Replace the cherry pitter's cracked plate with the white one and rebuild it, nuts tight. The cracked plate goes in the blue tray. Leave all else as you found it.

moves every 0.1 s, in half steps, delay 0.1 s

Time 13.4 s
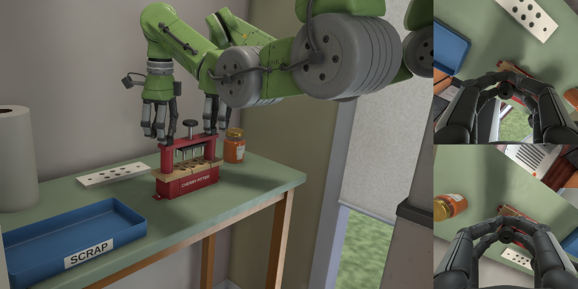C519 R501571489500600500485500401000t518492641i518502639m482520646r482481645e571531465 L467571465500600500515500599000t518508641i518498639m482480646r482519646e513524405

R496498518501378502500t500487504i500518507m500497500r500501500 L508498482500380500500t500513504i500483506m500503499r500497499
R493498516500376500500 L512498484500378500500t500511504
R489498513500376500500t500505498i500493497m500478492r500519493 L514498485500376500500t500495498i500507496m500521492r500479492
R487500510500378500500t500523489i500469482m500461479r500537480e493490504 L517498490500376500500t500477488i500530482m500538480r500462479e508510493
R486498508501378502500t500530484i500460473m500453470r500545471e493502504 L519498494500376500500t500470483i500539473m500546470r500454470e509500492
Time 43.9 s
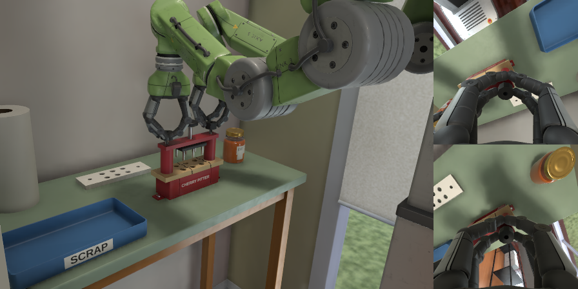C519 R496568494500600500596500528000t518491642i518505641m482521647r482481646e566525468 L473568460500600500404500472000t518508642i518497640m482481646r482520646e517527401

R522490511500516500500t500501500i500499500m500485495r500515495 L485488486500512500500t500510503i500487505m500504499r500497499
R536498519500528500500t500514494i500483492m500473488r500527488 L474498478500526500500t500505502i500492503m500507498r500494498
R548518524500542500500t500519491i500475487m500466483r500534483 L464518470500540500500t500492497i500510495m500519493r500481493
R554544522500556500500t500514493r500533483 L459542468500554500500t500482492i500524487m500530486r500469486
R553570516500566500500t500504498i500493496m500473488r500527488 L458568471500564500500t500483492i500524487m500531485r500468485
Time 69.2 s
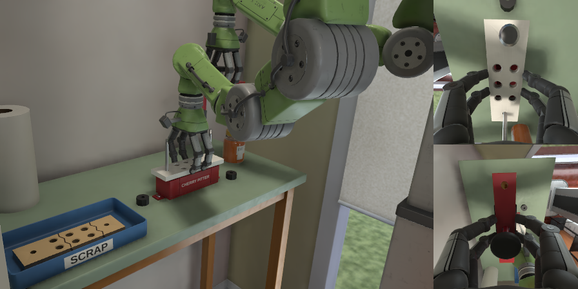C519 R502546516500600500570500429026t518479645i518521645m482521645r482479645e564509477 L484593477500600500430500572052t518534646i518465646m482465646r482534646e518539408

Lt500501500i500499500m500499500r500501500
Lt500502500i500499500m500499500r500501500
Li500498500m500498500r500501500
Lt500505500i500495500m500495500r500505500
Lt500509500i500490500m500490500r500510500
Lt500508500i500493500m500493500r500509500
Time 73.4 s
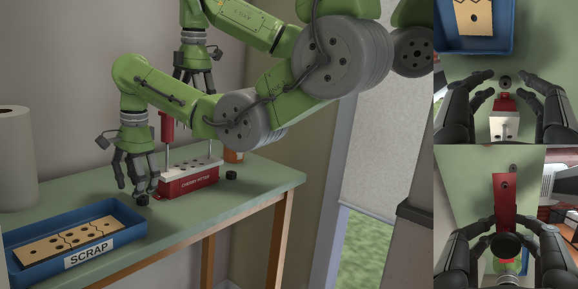C519 R485555477500600500570500429026t518479645i518521645m482521645r482479645e558514463 L456596449500600500430500571041t518528646i518472646m482472646r482528646e514539398

hold
hold
hold
R503500498
hold
R502502499
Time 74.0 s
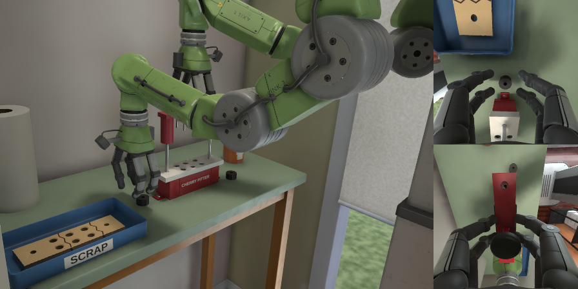C519 R484556477500600500570500429026t518479645i518521645m482521645r482479645e558514463 L456596449500600500430500571041t518528646i518472646m482472646r482528646e514539398

R503502501
R503504501
R502504499
R502502499
R503500498
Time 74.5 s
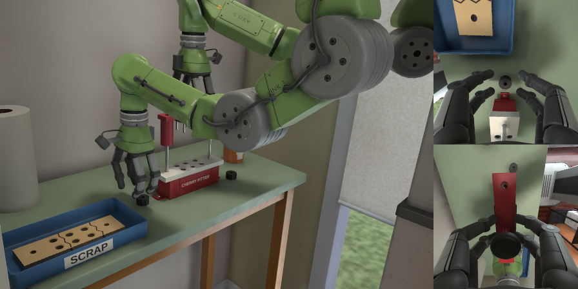C519 R484557477500600500570500429026t518479645i518521645m482521645r482479645e558515463 L456596449500600500430500571041t518528646i518472646m482472646r482528646e514539398

R503500498
R504500500
hold
R504500503
R503504501
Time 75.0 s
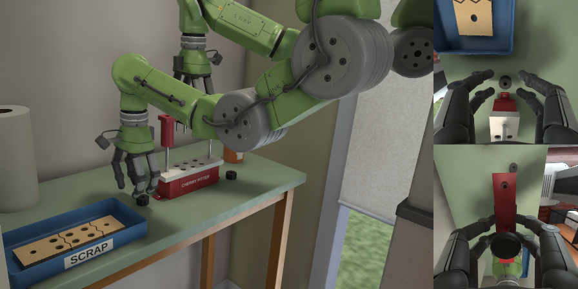C519 R485558477500600500570500429026t518479645i518521645m482521645r482479645e558516463 L456596449500600500430500571041t518528646i518472646m482472646r482528646e514539398

R502506499
hold
hold
hold
R502504499
R502510499
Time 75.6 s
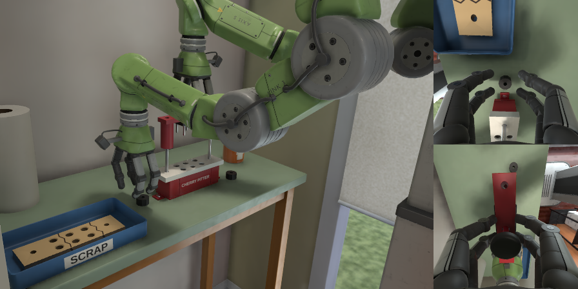C519 R484559477500600500570500429026t518479645i518521645m482521645r482479645e558516463 L456596449500600500430500571041t518528646i518472646m482472646r482528646e514539398

R504522500
R504530500
R504542500
R502546499
R502544499
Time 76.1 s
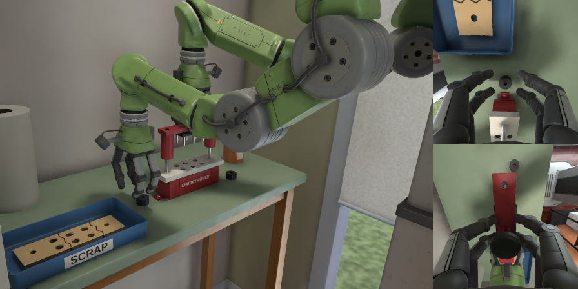C519 R485567477500600500570500429026t518479645i518521645m482521645r482479645e558520463 L456596449500600500430500571041t518528646i518472646m482472646r482528646e514539398

R502536499i500456474r500544471
R503526501
R503516501t500522491i500465482m500464481r500536480
R503506501t500508498i500487496m500486496r500514496
Rt500499500i500500501m500500501r500500501
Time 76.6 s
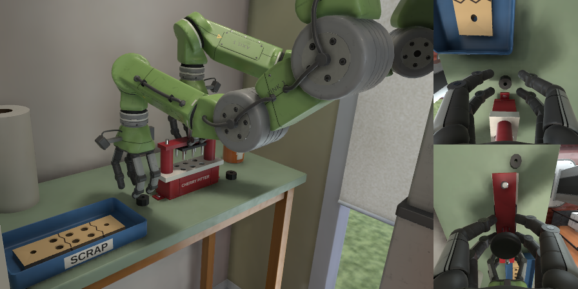C519 R484575477500600500570500429026t518479645i518521645m482521645r482479645e559525463 L456596449500600500430500571041t518528646i518472646m482472646r482528646e514539398

R503502501t500499500i500501500m500501500r500499500
Rt500498500i500501500m500501500r500499500
Ri500501499m500501499r500498499
Rt500494500i500506500m500506500r500494500
Rt500492500i500509500m500509500r500491500
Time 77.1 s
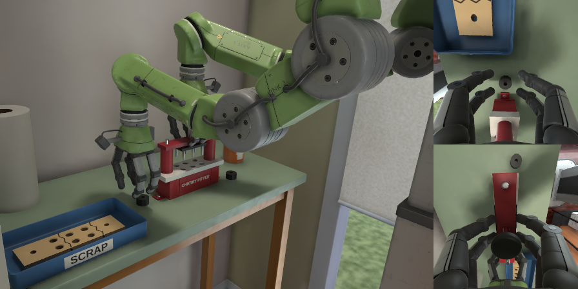C519 R484575477500600500570500429032t518476646i518524646m482524646r482476646e559525463 L456597449500600500430500571041t518528646i518472646m482472646r482528646e514539398

R503500498t500493501r500492501
hold
Ri500502501m500501501
Rt500499500
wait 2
R504494503
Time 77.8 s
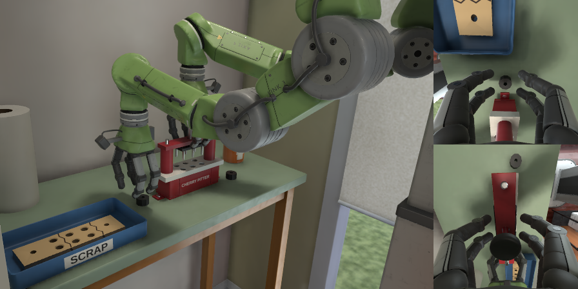C519 R485575477500600500570500429049t518468646i518533647m482532647r482468647e559526463 L456596449500600500430500571041t518528646i518472646m482472646r482528646e514539398

R508488507
R519480517
R529474527t500502500i500497500m500496500r500503500
R544474542t500503500i500494499m500494499r500505499
R555478554t500513497i500480495m500480495r500519495
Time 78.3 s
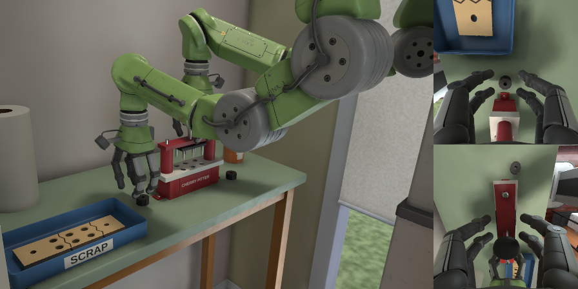C519 R487572480500600500570500429049t518468646i518533647m482532647r482468647e562524464 L456596449500600500430500571041t518528646i518472646m482472646r482528646e514539398

R563492563t500501500i500498500m500498500r500501500
R567508566t500500501m500503501r500498501
R565528555m500509502
R560544542
R554562522
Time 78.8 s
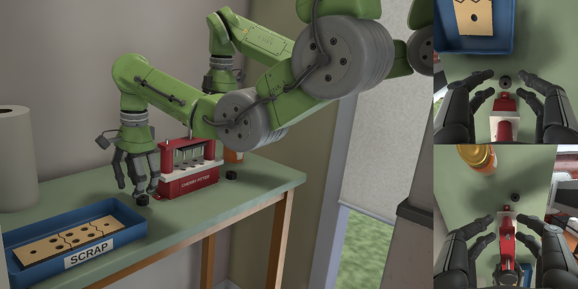C519 R503572496499600500570500429039t518472647i518527647m482526647r482473646e573526467 L456596449500600500430500571041t518528646i518472646m482472646r482528646e514539398

R549574509r500499500
R543578499
R534572495e532524487 Le498502501
R524556493
R516542496
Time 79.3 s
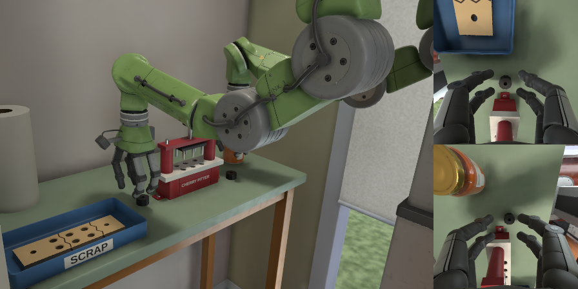C519 R514590499500600500570500429040t518472647i518528647m482528647r482472646e583534464 L456596449500600500430500571041t518528646i518472646m482472646r482528646e514539398

R508524498
R503512498
hold
hold
hold
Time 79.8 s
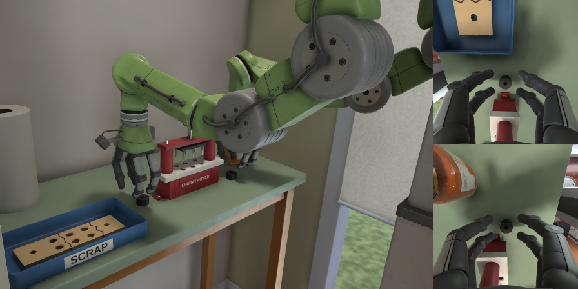C519 R516596498500600500570500429040t518472647i518528647m482528647r482472646e585536463 L456596449500600500430500571041t518528646i518472646m482472646r482528646e514539398

R502504499t500501500i500499500m500499500r500501500 L502502499t500498500i500503500m500503500r500497500
R503508501 L502508499t500494499i500509498m500509498r500491498
R503514501 L502514499t500498500i500503500m500503500r500497500
R503518501 L502518499t500501500i500498500m500498500r500502500
R502522499 L503522501i500495501m500495501
R502524499 L503524501
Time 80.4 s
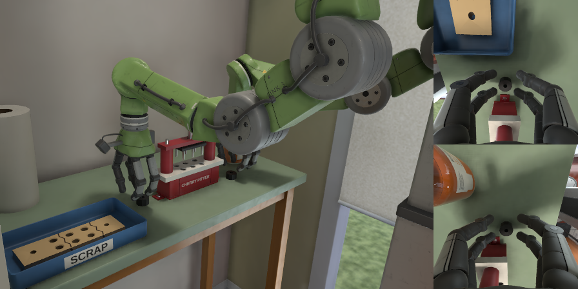C519 R516599498500600500570500429039t518473647i518528647m482528647r482472646e585537463 L456599449500600500430500571033t518526646i518476646m482476646r482524646e514540398

R500520500 L502522499
R502516499 L502516499
R502510499 L502510499
Rt500503500i500497500m500497500r500502500 L502506499t500498500i500502500m500502500r500498500
R503502501500502500500t500509500i500491500m500492500r500508500 L502502499500502500500t500492500i500508500m500508500r500492500
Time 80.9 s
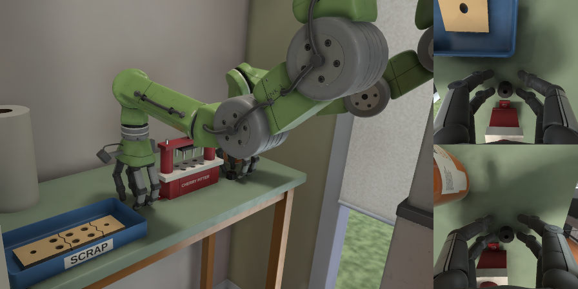C519 R516604498500600500570500429039t518473647i518528647m482528647r482472646e585538463 L456604449500600500429500571039t518527646i518473646m482473646r482527646e514541398

R503500501500504500500t500512500i500488500m500488500r500511500 L502500499500504500500t500489500i500511500m500511500r500489500
R502500499500502500500t500506500i500495500m500493500r500510500 L502498499500502500500t500493500i500508500m500508500r500492500
R500498500500498500500t500505500i500494500m500499500r500499500 L502498499500498500500t500498499i500505499m500505499r500496499
Rt500502499i500497499m500495498r500504499 Lt500497498i500507497m500510496r500491496
Rt500506497i500491496m500489496r500510496 Lt500493497i500512495m500516494r500485494
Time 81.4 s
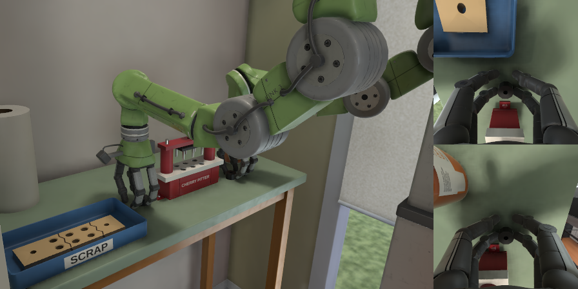C519 R516605499500600500570500428019t518483647i518518647m482521647r482479647e585539463 L456605449500600500430500572019t518518646i518482646m482479647r482521647e514542398

Rt500509496i500487494m500483494r500517494 Lt500493497i500511495m500515494
Rt500509496i500487494m500482493r500518493 Li500507497r500485495
Ri500492497r500517494 Li500502499
Rt500502499
R502496499t500498501i500503502m500489497r500511497 L502496499
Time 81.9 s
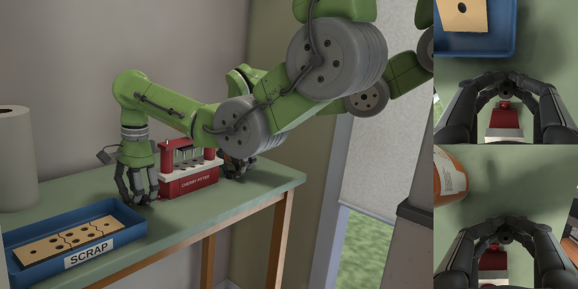C519 R516605499500600500570500428000t518492643i518506642m482519646r482479646e585538463 L456605449500600500430500571001t518511643i518494641m482480646r482521646e514542398

R502492499501498502500t500494503i500509504m500495499r500505499 L502492499500498500500
R500482500501492502500t500495502i500508503 L502482499501492502500
R494466501500482500500t500501500i500499500m500488496r500512496 L505466502501482502500
R489446504500470500500t500507497i500490496m500482494r500518494 L511446503500470500500
R484424509500456500500m500482493 L514424504500456500500
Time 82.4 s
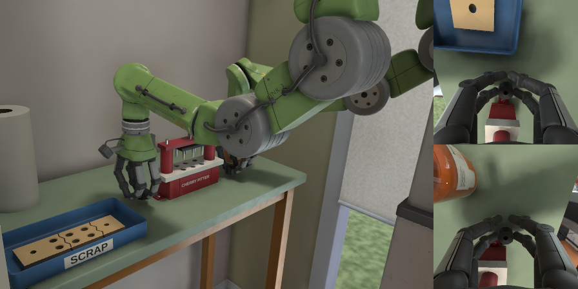C519 R515600499500600500576500435005t518489645i518511644m482520647r482479647e584537463 L457600449499600500424499565001t518511643i518494641m482480646r482521646e515541398

R481410511500444500500t500504498i500494497r500517494 L516410505499444498500
R474402510499438498500t500501499i500498499m500484494r500516494 L521402509499436498500
R468402504499434498500t500494502i500508502m500495498r500505498 L526400513500432500500
R458410494500432500500i500508503r500505499 L535408522500430500500
R453424483500434500500m500494498r500506498 L543422527499434498500
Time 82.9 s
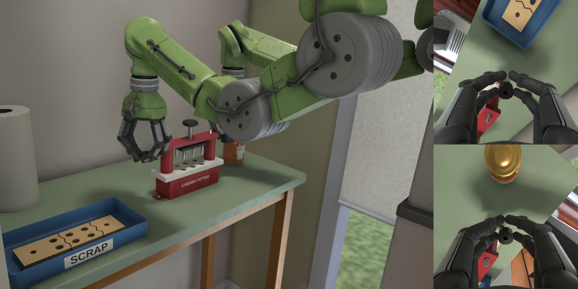C519 R507574501500600500599500488006t518489645i518510644m482520646r482479647e575524467 L463574453499600500401499511001t518511642i518494641m482480646r482521646e515534399

R451442475500440500500t500502499i500497499m500488496r500512496 L547442531499442498500
R454462471500450500500t500507497i500490496m500482494r500518494 L545462532499452498500
R462482473500466500500 L538482527499466498500
R475494480500478500500 L526494518499478498500
R489500488t500501499i500498499m500484494r500516494 L514500508
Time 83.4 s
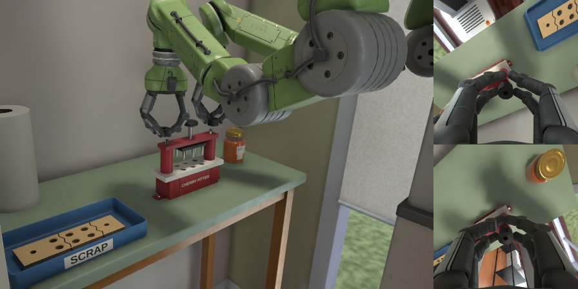C519 R497566495501600500597499526000t518492643i518506642m482519646r482479646e568517468 L472565459500600499403499474001t518511642i518494641m482480646r482521646e516530402

Rt500494503i500508503m500494499r500506499 L506502503502498499500
Rm500495499r500505499
Rt500495502r500506498
Rt500503499i500497499m500487496r500513496
Rt500508496i500490495m500482493r500518493
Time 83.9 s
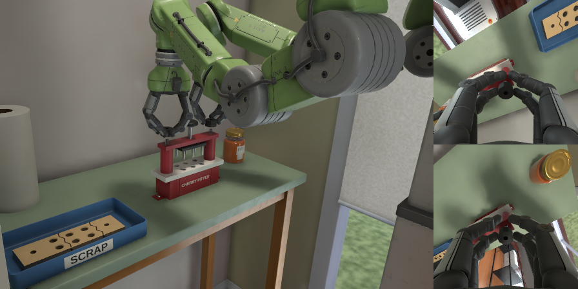C519 R496566494501600500596499528010t518487645i518513645m482520647r482479647e567517467 L473566460500600500404500471001t518511642i518494641m482480646r482521646e516530402

Rt500507497i500490496
R502500499r500517494
Rt500499500i500500501m500486495r500514495
Rt500494503i500509504m500495499r500505499
Ri500508503
Rt500498501i500503501m500491497r500509498
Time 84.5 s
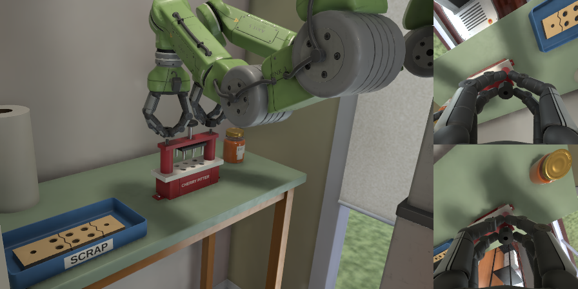C519 R496566494500600500596500528000t518491644i518507643m482520647r482479646e567517467 L473566460500600500404500471001t518511642i518494641m482480646r482521646e516530402

Rt500505498i500493497m500484494r500516495
Rt500507496i500490495m500482493r500518493
R503502501t500506497i500492496 L502502499
R503504501t500503499i500496498r500517494 L503504498
R503506501t500496502i500505502m500491497r500509497 L503506498
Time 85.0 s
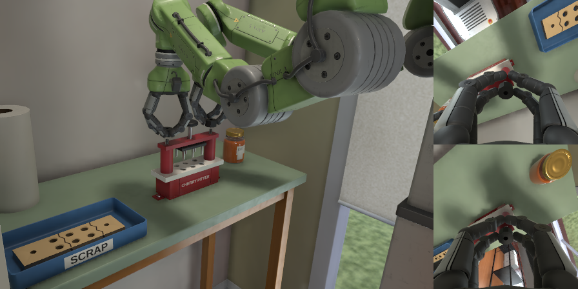C519 R496566494500600500596500528000t518492643i518505642m482520647r482480646e567517467 L473566460500600500404500471001t518511642i518494641m482480646r482521646e516531402

R501506502t500494503i500509504m500495499r500505499 L503506498e500500500
R501506502i500508503 L502506499e500498500
R501506502t500500499i500501500m500489497r500510497 L500506500e498498501
R502504499t500506497i500491496m500483494r500517494 Le498498501
Rt500507497i500489496m500482493r500518494 L501500497
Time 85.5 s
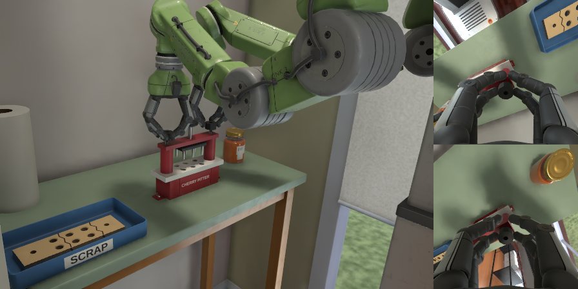C519 R496568495501600500596499528009t518487645i518513645m482520647r482479647e567518468 L473568460500600500404500471001t518511642i518494641m482480646r482521646e516531402

R503502496i500492497 L503500496
Rr500517494 L505500497
R505502497t500496501i500505502m500491497r500509497
R504500500t500494502i500509503m500495498r500505498 L504500500
Ri500508503r500505499 L503502501
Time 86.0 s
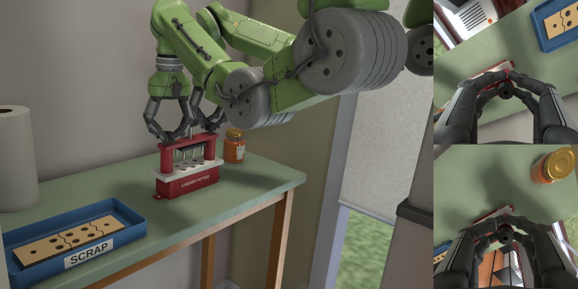C519 R496569494501600500596499528000t518491643i518507643m482519647r482479647e567518467 L473568460500600500404500471001t518511642i518494641m482480646r482521646e517531401

R504500503t500500501i500501500m500490497r500511497
R502500503t500506498i500491496m500484494r500517494 L501500502
R501500502t500507497i500489496m500483494r500519494
Ri500492497 L500500500
R502502499i500497499r500518494 L502502499
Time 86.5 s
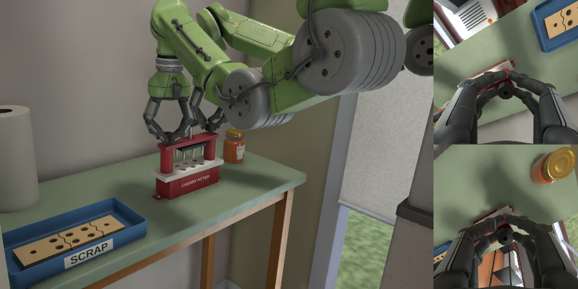C519 R496569495501600500596500528000t518492643i518506642m482519646r482479647e567518468 L473569460500600500404500471001t518511642i518494641m482480646r482521646e517531402

Rt500497501i500505502m500492497r500509497
Rt500494502i500509503m500496499r500505498
hold
Rt500500501i500501500m500490497r500511497
Rt500506497i500491496m500483494r500517494
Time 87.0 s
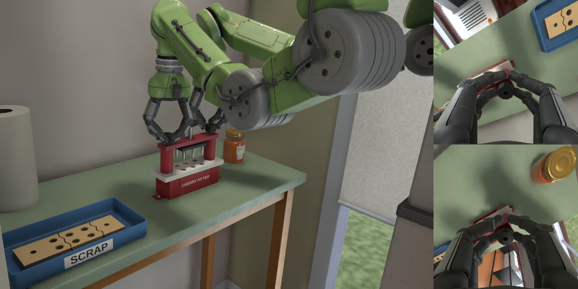C519 R496569494500600500596500528008t518487645i518512644m482520646r482478646e567519468 L473569460500600500404500471001t518511642i518494641m482480646r482521646e517532402

Rt500507497i500490496r500518494
Rm500483494
Ri500497499
Rt500497502i500504502m500490497r500510497
Rt500494503i500509504m500495499r500505499
hold
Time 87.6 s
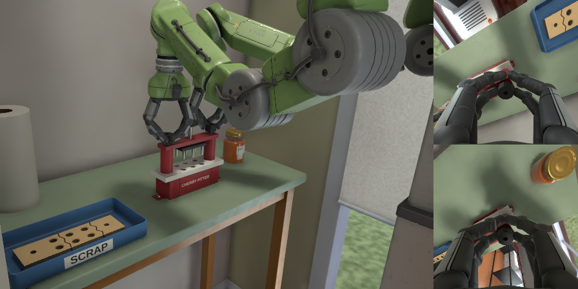C519 R496569494500600500596500528000t518491644i518507642m482519646r482479646e567519468 L473569460500600500404500471001t518511642i518494641m482480646r482521646e517532402

Rt500499500i500502500m500491497r500510497
Rt500506497i500492496m500485494r500516494 Li500501500m500516494r500484494
R503500501500502500500t500511495i500484493m500477491r500524491 L502500499500502500500t500496499i500505498m500520492r500480492
R503500501500508500500t500510496i500486494m500477491r500524491 L499500498500510500500m500521492r500479492
R509500500501542502500i500491496m500477491r500524491 L495500498500542500500i500505498
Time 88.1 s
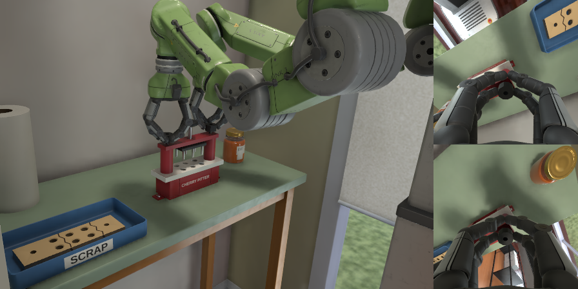C519 R496569495501600500596499527000t518493643i518505641m482519646r482479646e567519468 L473569460500600500404500473000t518509642i518495641m482481646r482520646e517532402

R516500500501582502500t500501500i500499500m500484494r500517495 L489500497500582500500t500499499i500502499m500519492r500481493
R521500497500608500500t500493502i500509503m500494498r500506498 L484500500500608500500t500506502i500492503m500509497r500491497
R521500493500618500500t500493503i500510504m500495499r500505499 L483500503501618502500t500510504i500486505m500502500r500498500
R518500487500624500500t500496501i500506502m500494498r500507498 L483500507501624502500t500508503i500489504m500504499r500496499
R516500484500624500500t500504498i500494498m500485495r500516495 L487500510501624502500t500498499i500502499m500514495r500487496
